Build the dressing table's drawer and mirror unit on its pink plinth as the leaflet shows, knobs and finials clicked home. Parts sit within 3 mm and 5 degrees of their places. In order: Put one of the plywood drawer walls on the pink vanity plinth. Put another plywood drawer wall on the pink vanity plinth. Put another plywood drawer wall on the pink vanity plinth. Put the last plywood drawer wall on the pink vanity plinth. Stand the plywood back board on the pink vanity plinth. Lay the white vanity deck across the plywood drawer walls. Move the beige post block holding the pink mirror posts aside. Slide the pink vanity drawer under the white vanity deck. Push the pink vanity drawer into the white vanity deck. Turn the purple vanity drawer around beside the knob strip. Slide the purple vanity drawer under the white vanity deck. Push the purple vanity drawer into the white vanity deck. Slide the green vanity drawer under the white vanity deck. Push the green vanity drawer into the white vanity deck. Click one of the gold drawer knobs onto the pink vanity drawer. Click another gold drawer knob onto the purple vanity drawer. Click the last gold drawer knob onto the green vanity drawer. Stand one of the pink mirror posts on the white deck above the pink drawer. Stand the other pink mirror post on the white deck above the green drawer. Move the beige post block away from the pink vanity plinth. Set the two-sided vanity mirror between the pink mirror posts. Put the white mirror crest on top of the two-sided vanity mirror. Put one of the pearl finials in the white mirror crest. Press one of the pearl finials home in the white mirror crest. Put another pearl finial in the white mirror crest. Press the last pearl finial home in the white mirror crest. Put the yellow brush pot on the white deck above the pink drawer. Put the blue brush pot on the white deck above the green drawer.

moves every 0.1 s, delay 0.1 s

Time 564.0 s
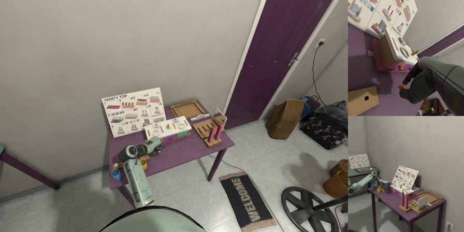C544 R477690366534593509546475585004t520539648i522571650m508554576r486550568e485668260 E477543

R527499508513507511500
R527499508513507511500
R526500510513507510500
R526500511514507510500
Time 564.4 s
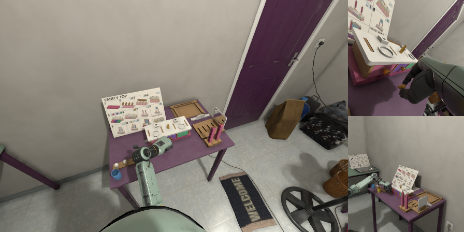C544 R489689371519595524560469574004t520539648i522571650m508554576r486551567e490669254 E477543

R525500511514507509500
R525500511514507509500
R524501512514507509500
R523501512515507508500
